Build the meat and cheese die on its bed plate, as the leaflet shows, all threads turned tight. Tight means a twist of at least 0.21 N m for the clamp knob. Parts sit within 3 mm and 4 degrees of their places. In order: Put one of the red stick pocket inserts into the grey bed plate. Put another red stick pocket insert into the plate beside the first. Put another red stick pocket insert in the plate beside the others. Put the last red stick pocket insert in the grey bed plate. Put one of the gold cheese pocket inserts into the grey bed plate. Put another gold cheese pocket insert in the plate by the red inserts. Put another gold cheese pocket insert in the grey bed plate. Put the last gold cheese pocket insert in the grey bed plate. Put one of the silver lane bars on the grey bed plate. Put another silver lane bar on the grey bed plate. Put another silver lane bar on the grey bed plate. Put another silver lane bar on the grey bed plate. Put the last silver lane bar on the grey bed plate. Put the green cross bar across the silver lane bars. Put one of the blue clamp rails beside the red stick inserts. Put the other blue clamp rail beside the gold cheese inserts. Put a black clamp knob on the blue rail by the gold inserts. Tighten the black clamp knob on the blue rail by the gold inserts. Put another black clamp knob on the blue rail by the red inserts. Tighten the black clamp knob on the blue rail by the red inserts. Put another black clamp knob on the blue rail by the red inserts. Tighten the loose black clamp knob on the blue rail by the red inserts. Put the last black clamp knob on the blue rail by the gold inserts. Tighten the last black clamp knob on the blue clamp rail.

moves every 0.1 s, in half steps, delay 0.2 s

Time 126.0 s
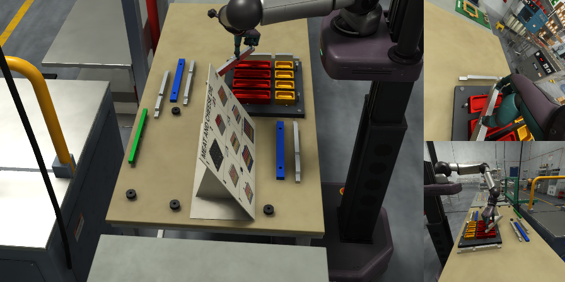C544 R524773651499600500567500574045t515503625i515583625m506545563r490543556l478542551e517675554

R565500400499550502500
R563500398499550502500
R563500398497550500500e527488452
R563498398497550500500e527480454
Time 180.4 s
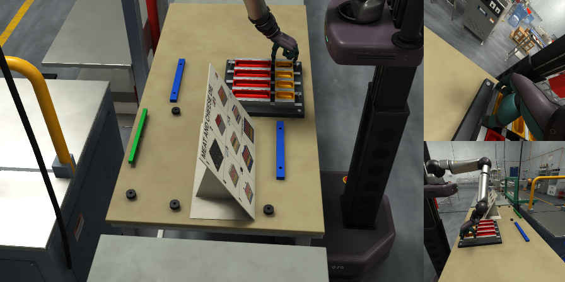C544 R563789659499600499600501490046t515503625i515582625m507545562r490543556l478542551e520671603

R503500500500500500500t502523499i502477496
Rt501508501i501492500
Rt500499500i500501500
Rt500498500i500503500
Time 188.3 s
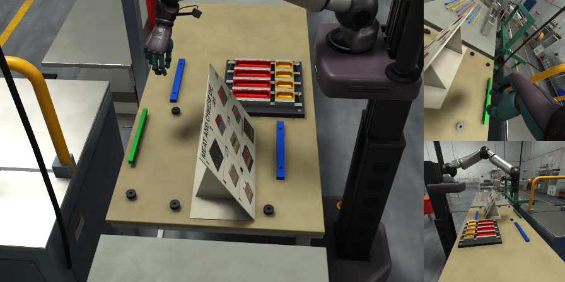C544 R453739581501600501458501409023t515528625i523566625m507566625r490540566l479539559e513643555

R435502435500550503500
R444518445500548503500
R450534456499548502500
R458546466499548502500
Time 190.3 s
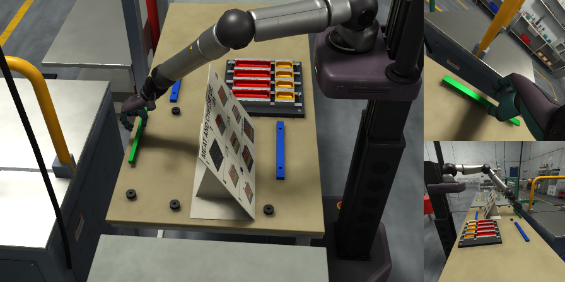C544 R427786565500600500400500510023t515528625i523566625m507566625r490540566l479539559e511674533

hold
hold
R503516503
R503534505
R505548507
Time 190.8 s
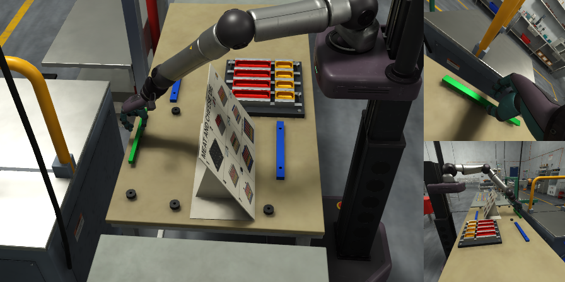C544 R427786565500600500400500510023t515528625i523566625m507566625r490540566l479539559e511674533

R503544503
R503530503
hold
hold
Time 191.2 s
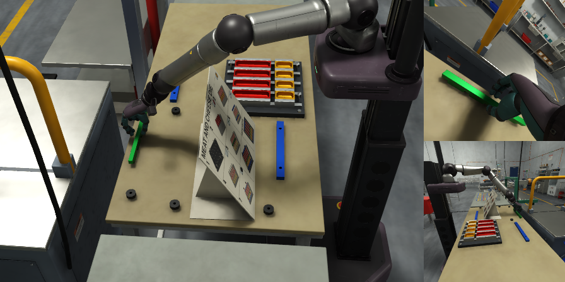C544 R427793565500600500400500510023t515528625i523566625m507566625r490540566l479539559e510679535

Rt500506500i500496500m500495500
hold
Rt500506500i500496500m500495500
Rt500501500i500496501m500495500
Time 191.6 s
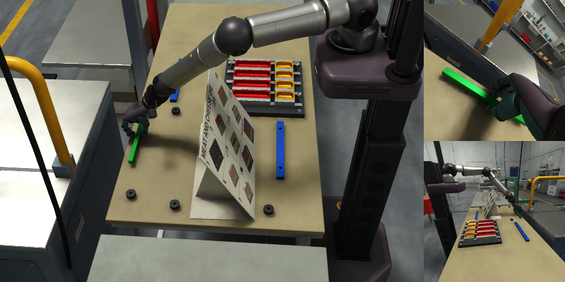C544 R427795565500600500400500510021t515529625i523565625m507565625r490540566l479539559e510681536

Ri500496500m500495500
Ri500495500m500494500
Ri500494499m500500499
Ri500494500
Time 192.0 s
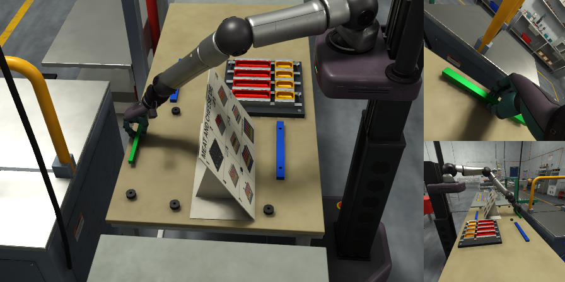C544 R427795565500600500400500510013t515532625i523560626m507559626r490540566l479539559e510681535

Rt501511497i500498499m499495498r500500499
Rt502519494i499495497m499491497r500500497l500500498
R504496501t502525491i498492496m499489496l501500497
R504478501t502523492i498491496r500500497
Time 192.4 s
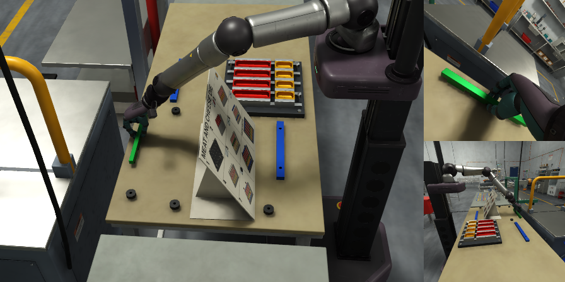C544 R427794565500600500400500510011t515531625i524557626m507558625r490540566l479539559e510681535

R506454502t502522492r500500497l501501498
R516422512502504501500m499489495r500500497l500500498e508438475
R533400523503506503500r500500497l500500498
R550390534503508503500
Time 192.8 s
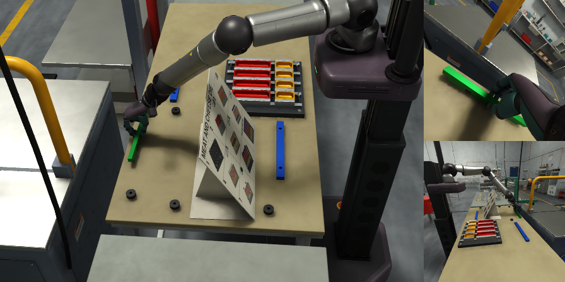C544 R427792565500600500400500510009t515533625i524557625m506557626r490540562l479540556e510678535

R561388540502506504500t502521493r500501497l500501498
R565390544502504501500e527410476
R567390545
R568390544498500496500r500501498l500501498
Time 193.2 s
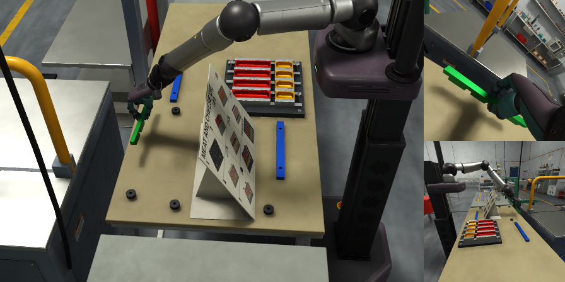C544 R434775570498600501401498513009t515533625i524558625m506557626r490540559l479540554e513664529

R571390544497496495500
R575394545494492492500e531402522
R579398546494488492500r499501499
R584402547494486495500
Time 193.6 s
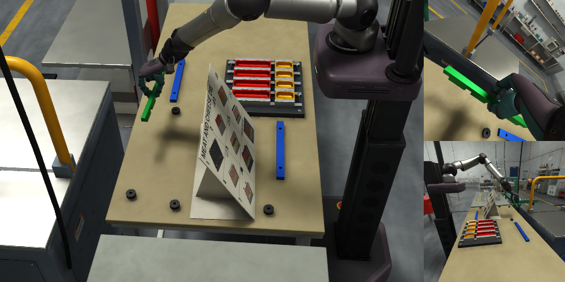C544 R445757577499600501401499514009t515533625i524558625m506557626r490542557l478541552e518647528

R587406553495486496500
R590412555496488499500
R593416558496488502500
R597422559496488502500e538436539
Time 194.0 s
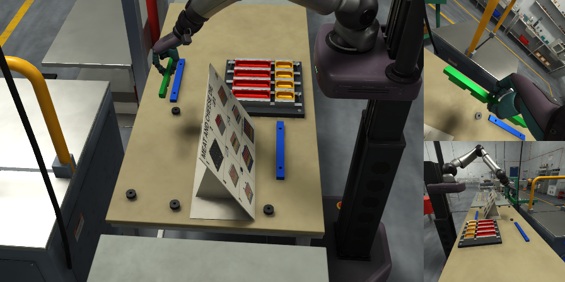C544 R458740584502600498400502506009t515533625i524558625m506557626r490542556l478542551e524632532

R602428560497486503500t501521492m500488494r500501500e535442542
R606440561497482503500e530452548
R610454562497478503500
R615480564496472502500
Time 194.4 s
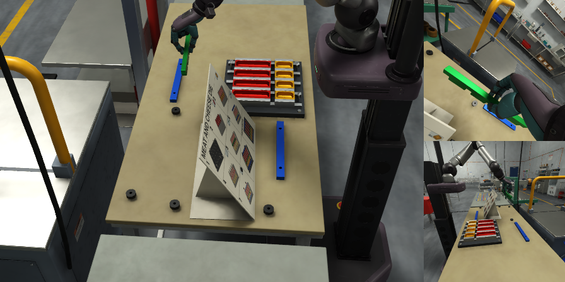C544 R474727594501600496400501499009t515533625i524558625m506557626r490542556l478542551e531620538

R617504561497468500500
R614532555498464499500
R608554550500462497500
R602570545501462496500
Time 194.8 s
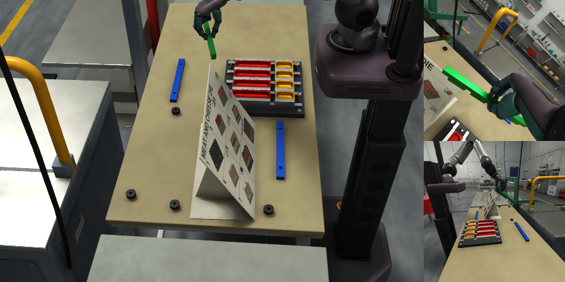C544 R493722604500600495401499485009t515533625i524557625m507557626r490543556l478542551e534614549

R596580542503462497500e446566591
R588582540504468498500
R577580536504474501500
R559566530505486504500
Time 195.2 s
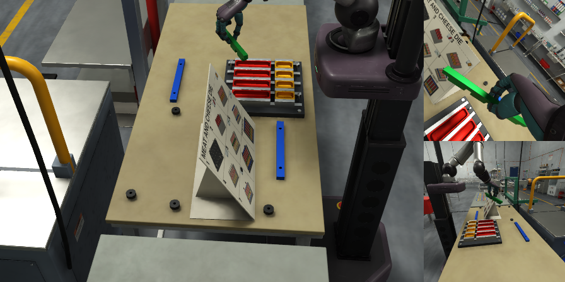C544 R510733612502600496407501463009t515533625i524557625m507557626r490543556l478542551e526621565

R538550523506496505500
R521528513
hold
hold
